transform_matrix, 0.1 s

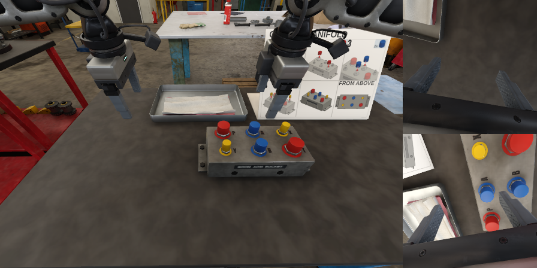R 463 -164 165, 13 0 -99, -99 0 -13, 90. L 462 176 165, 13 0 -99, -99 -1 -13, 90. Base. Head 0 45. Camera 121 0 382, 71 0 -71, 0 -100 0
right matrix: 0.004 -0.992 0.127 0.463 -1.000 -0.004 0.001 -0.164 0.000 -0.127 -0.992 0.165; gripper: 0.090
left matrix: 0.008 -0.991 0.132 0.462 -1.000 -0.008 0.001 0.176 0.000 -0.132 -0.991 0.165; gripper: 0.090
base: 0.000 0.000 0.000
head: 0.000 0.784

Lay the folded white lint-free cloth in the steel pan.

right matrix: 0.005 -0.998 0.068 0.423 -1.000 -0.005 0.001 -0.201 -0.001 -0.068 -0.998 0.173
left matrix: 0.008 -0.998 0.062 0.423 -1.000 -0.008 0.001 0.207 0.000 -0.062 -0.998 0.173
